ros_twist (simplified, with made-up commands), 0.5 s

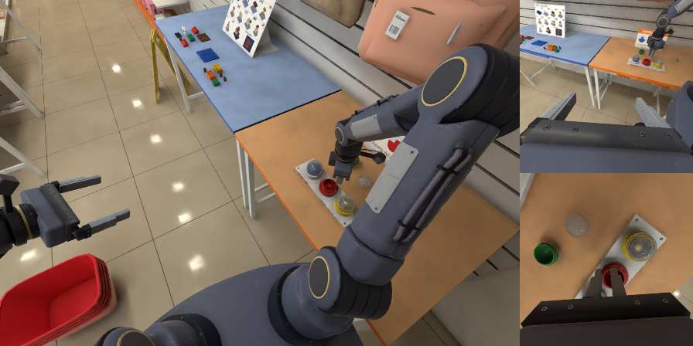R 355 -428 76, -4 -13 -99, -77 64 -6, 15. L 382 197 282, 43 -75 -50, -89 -46 -6, 110. Base. Camera 40 -25 717, 54 -20 -82, -34 -94 0

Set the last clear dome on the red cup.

right_twist: {linear: {x: -0.016, y: -0.080, z: 0.010}, angular: {x: -0.40, y: 0.16, z: 0.56}}
right_gripper: {position: 0.055}
left_twist: {linear: {x: 0.000, y: 0.000, z: 0.000}, angular: {x: 0.00, y: 0.00, z: 0.00}}
left_gripper: {position: 0.110}
cmd_vel: {linear: {x: 0.000, y: 0.000}, angular: {z: 0.000}}
